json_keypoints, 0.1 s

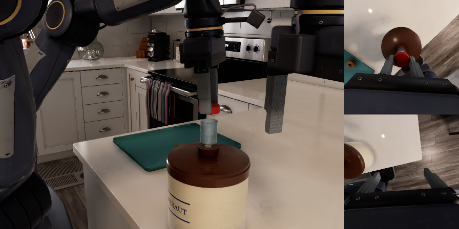R 389 -447 275, -1 0 -100, -8 -100 0, 110. L 418 -199 255, 5 -7 -100, -74 -67 0, 38. Base. Camera 104 -675 400, 43 86 -28, 89 -45 0
{"right": {"points": [389.8, -447.1, 395.2, 394.4, -382.2, 275.3, 383.5, -511.8, 275.2]}, "left": {"points": [411.6, -191.1, 375.0, 396.5, -218.4, 255.5, 439.8, -179.5, 255.3]}, "base": [0.0, 0.0, 0.000]}

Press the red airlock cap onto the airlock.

{"right": {"points": [389.8, -447.4, 395.1, 394.4, -382.5, 275.1, 383.5, -512.1, 275.1]}, "left": {"points": [410.9, -191.9, 368.2, 411.1, -205.6, 248.5, 426.1, -192.4, 248.7]}, "base": [0.0, -0.1, 0.000]}
